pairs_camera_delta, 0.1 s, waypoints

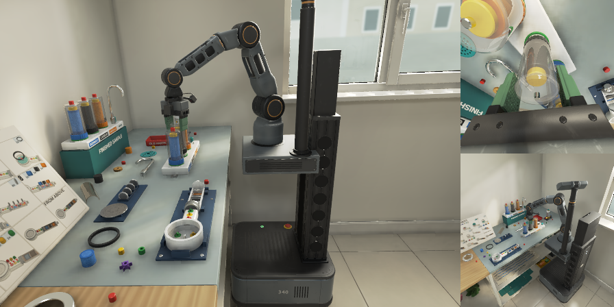R -212 -107 1097, 3 94 35, 89 13 -43, 55. Base. Camera 427, -4 -94 -35

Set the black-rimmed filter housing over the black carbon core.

position x=+0 y=+4 z=+0 rotation rx=+0.0 ry=+0.7 rz=-0.1 grip=-9 | base forward=+0 left=+0 turn_left=+0.0
